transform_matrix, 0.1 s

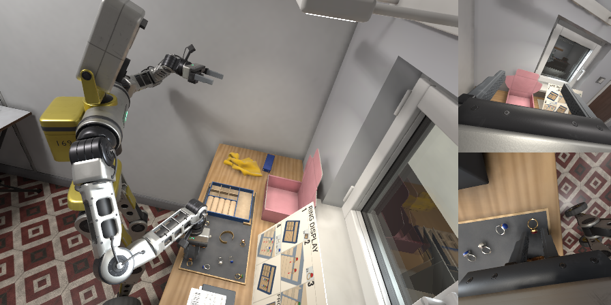R 325 -318 30, -7 -22 -97, -95 31 0, 25. L 448 148 530, 85 -52 -7, -51 -85 14, 110. Base. Camera 253 -822 903, 24 77 -60, 97 -21 12
right matrix: -0.297 -0.952 -0.069 0.325 -0.928 0.305 -0.216 -0.318 0.227 0.000 -0.974 0.030; gripper: 0.025
left matrix: 0.130 -0.512 0.849 0.448 0.079 -0.849 -0.523 0.148 0.988 0.135 -0.070 0.530; gripper: 0.110
base: 0.000 0.000 0.000

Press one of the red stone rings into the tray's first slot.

right matrix: -0.297 -0.952 -0.068 0.325 -0.928 0.305 -0.216 -0.318 0.227 -0.001 -0.974 0.022
